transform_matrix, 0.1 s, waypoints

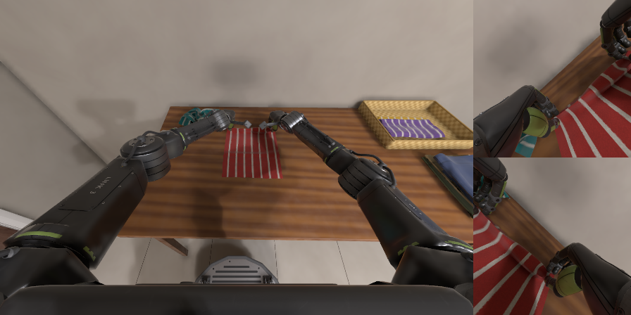R 724 -174 785, 26 0 -97, 96 13 25, 10, tips 16 37 123, 21 60 125, 4 62 125, -13 61 122, -29 63 110. L 729 28 788, 26 -1 -97, -95 16 -26, 5, tips 15 -37 124, 21 -56 127, 4 -59 125, -13 -57 122, -29 -59 110. Base. Head 0 52. Camera 100 -1 1354, 61 0 -79, 0 -100 0
right matrix: -0.128 0.958 0.255 0.724 0.991 0.134 -0.004 -0.174 -0.038 0.253 -0.967 0.785; gripper: 0.010; thumb: 0.016 0.037 0.123; index: 0.021 0.060 0.125; middle: 0.004 0.062 0.125; ring: -0.013 0.061 0.122; little: -0.029 0.063 0.110
left matrix: -0.154 -0.954 0.256 0.729 -0.988 0.155 -0.015 0.028 -0.026 -0.256 -0.966 0.788; gripper: 0.005; thumb: 0.015 -0.037 0.124; index: 0.021 -0.056 0.127; middle: 0.004 -0.059 0.125; ring: -0.013 -0.057 0.122; little: -0.029 -0.059 0.110
base: 0.000 0.000 0.000
head: 0.000 0.906

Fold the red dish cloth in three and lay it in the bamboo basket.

right matrix: -0.127 0.961 0.244 0.727 0.991 0.132 -0.005 -0.174 -0.037 0.241 -0.970 0.785; gripper: 0.024; thumb: 0.015 0.027 0.124; index: 0.021 0.066 0.125; middle: 0.004 0.066 0.125; ring: -0.013 0.066 0.122; little: -0.027 0.068 0.109
left matrix: -0.154 -0.956 0.249 0.730 -0.988 0.156 -0.014 0.028 -0.025 -0.248 -0.968 0.789; gripper: 0.025; thumb: 0.015 -0.027 0.124; index: 0.021 -0.067 0.126; middle: 0.004 -0.066 0.125; ring: -0.013 -0.065 0.121; little: -0.028 -0.066 0.110
base: 0.000 0.001 0.000
head: 0.002 0.905
